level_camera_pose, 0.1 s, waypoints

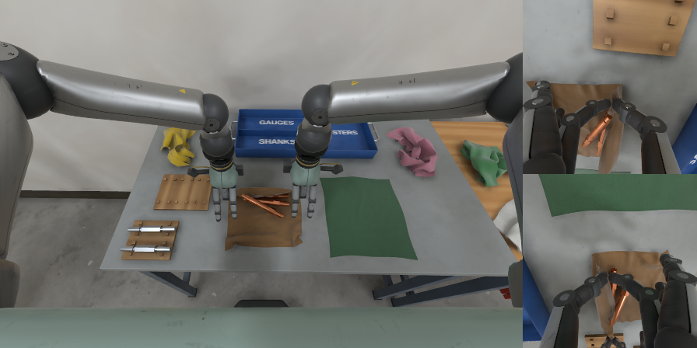R 116 581 352, 1 100 0, 0 0 -100, 0, tips 0 -11 143, 23 78 145, 0 5 144, -23 77 145. L -103 606 360, 0 100 -1, 0 1 100, 0, tips 0 12 144, 23 -88 140, 0 -5 144, -23 -78 145. Base. Head 0 54. Camera 668, 0 82 58, 100 0 0
R529645338501600500500500400000t500500500i500500500m500500500r500500500 L474651340500600499500501600000t500500500i500500500m500500500r500500500 B500500500 E500500

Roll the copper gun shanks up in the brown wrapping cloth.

R529643340500600499501499400000t500511495m500484492 L474649342501600500501500600000t500488495i500498499m500515493r500499500 B499500500 E499500
